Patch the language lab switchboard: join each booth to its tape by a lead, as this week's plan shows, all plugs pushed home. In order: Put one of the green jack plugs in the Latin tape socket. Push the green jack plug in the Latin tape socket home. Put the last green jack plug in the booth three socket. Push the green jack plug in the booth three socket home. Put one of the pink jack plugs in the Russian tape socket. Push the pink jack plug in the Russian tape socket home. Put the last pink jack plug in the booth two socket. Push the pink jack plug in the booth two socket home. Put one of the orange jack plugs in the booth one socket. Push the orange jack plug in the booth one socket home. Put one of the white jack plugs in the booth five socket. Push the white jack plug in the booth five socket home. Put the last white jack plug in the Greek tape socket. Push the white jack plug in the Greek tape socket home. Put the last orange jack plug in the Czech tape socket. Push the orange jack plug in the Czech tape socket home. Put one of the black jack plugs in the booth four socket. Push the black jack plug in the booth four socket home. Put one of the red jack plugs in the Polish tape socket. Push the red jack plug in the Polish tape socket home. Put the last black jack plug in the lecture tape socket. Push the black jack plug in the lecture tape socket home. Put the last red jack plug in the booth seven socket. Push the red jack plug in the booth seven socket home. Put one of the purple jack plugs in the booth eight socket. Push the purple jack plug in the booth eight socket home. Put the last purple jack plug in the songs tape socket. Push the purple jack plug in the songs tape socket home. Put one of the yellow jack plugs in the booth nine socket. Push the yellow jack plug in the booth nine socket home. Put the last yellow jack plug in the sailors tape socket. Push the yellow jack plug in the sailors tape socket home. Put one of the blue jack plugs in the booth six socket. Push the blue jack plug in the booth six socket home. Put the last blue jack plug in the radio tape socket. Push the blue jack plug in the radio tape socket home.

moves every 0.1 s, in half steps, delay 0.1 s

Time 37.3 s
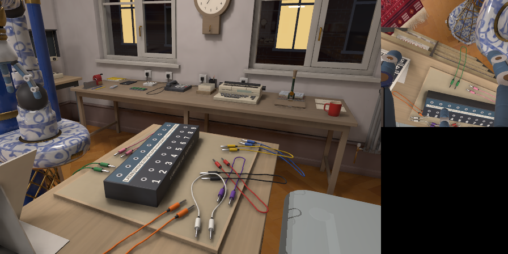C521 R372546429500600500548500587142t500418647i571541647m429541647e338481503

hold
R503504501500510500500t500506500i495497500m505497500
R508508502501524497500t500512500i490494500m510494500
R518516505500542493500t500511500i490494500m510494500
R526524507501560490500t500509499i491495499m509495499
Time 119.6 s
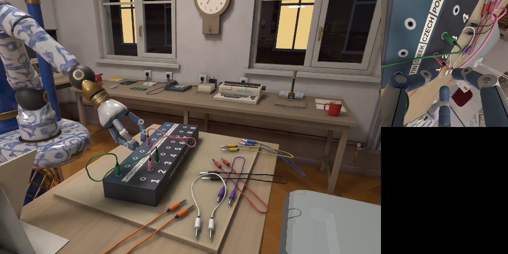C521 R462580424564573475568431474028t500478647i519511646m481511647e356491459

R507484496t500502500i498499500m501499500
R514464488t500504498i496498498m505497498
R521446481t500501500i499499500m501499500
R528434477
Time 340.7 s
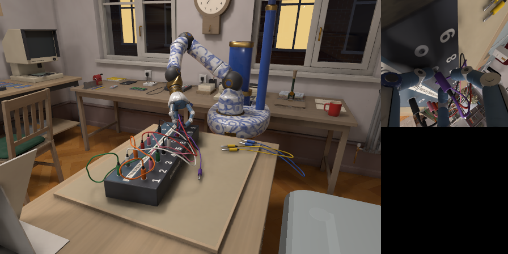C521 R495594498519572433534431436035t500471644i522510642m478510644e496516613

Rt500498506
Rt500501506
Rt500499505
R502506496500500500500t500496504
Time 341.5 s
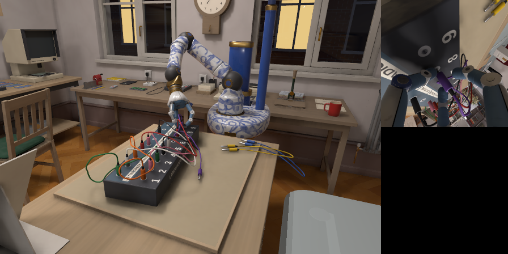C521 R495594498518572433534432435031t500476648i522510644m478509645e497516613

R496480505504506488500t500488497
R494472506504506488500t500493500
R494472506504504488500t500503502i499500501m501501501
R498482504t500508503i499501502
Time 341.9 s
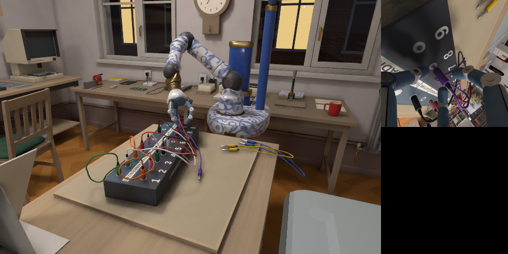C521 R494590499521572434527431433040t500463644i522510644m478509645e497515614

R498494501501502497500t500509502i498501502m502502501
hold
Rt500503500
Ri491495501m508496500
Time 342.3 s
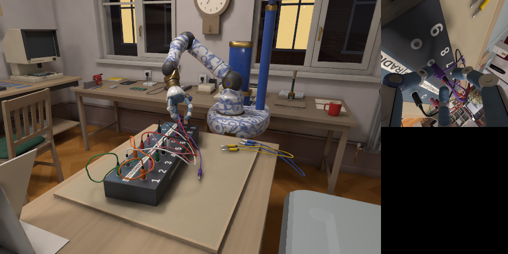C521 R494588499523572435524431432033t500472647i520511646m480511646e498515615

Ri490495501m510494500
Ri489494499m511494499
Ri489494497m511494497
hold
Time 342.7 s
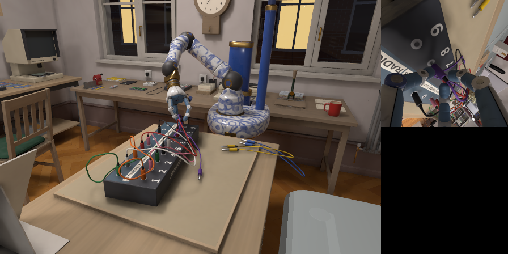C521 R494588499523572435524431432018t500473647i510506647m490506646e498515615

Ri490494496m508495497
Ri486493493m513494494
Ri484492491m516493493
R500502500i482493489m517494491
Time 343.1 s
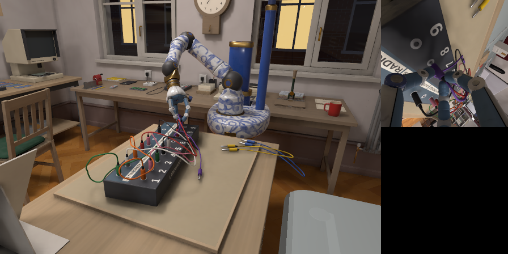C521 R494588499523572435524431432014t500473646i508503646m491503646e498515615

Ri480493487m520494489
Ri479495487m521495487
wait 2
R500508500
R500514500
R500518500
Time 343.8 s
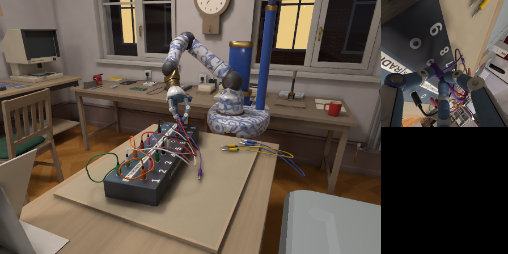C521 R494588499522572434524431432013t500473646i508503646m492503646e497516615

R499522498i494498497m505498497
R501522497i491496495m508496495
R502520499i487494492m512495492
R502520499i483492490m516492490
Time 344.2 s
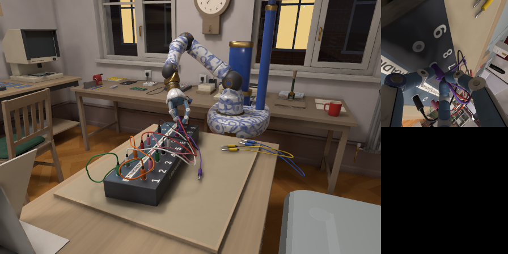C521 R494591499523572434524430432015t500473646i508504646m491505646e496517614

R500520500i482492489m518491488
R500518500m517491489
hold
hold
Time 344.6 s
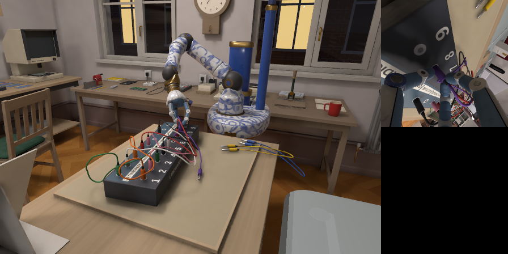C521 R494593499522572434524430432015t500473646i507507646m492507645e496517614

R498504501t500505500i511504501m490504501
R498494504t500504500i515506501m486506501
R498492504i517506501m484506501
R499490503t500501500i509503501m492504501
